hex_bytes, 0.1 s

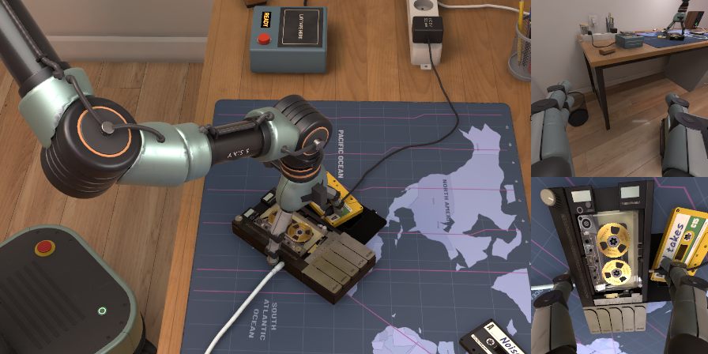R 15 1105 870, 1 100 1, 70 -1 72, 122, tips 0 -69 146, 12 66 148, -12 74 147. L -471 1058 1667, 84 28 -46, -49 4 -87, 126, tips 0 75 145, 12 -74 147, -12 -74 147. Camera 1137, -3 75 67, 100 4 0

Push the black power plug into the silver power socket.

7FF7F680D82580D7F3264800800800800800800800800800800800800800800800000800800800800800800800800800
